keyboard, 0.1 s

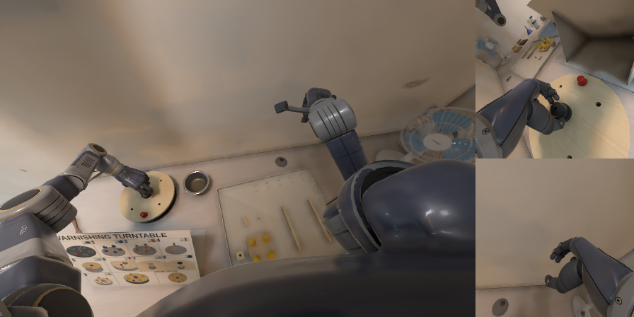R 229 364 420, 13 91 40, 27 -42 87, 36, tips 15 21 124, 23 72 125, 7 72 125, -10 40 66, -22 39 59. L -429 686 265, 5 100 -6, -94 7 33, 39, tips 15 -20 125, 24 -74 125, 6 -74 126, -10 -41 63, -22 -40 58. Base. Head -17 57. Camera 787, 0 84 54, 100 0 0

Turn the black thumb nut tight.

R> w1 L> f1 i1 q5 j1 ring 0 0 1
